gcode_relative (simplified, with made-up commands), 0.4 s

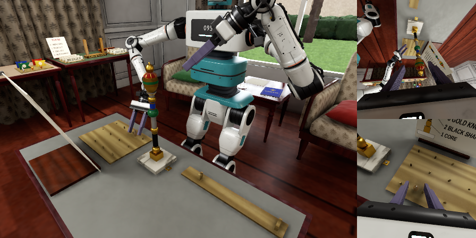R 454 -232 27, 60 17 -78, 28 -96 0, 52. L 443 150 451, 25 -68 -69, 94 34 0, 80. Camera 966 573 604, -64 -60 -48, -68 73 -1

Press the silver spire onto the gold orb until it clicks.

T1 G91 G1 X0.0 Y0.5 Z-0.8 A0.0 B0.0 C0.0 S12.3
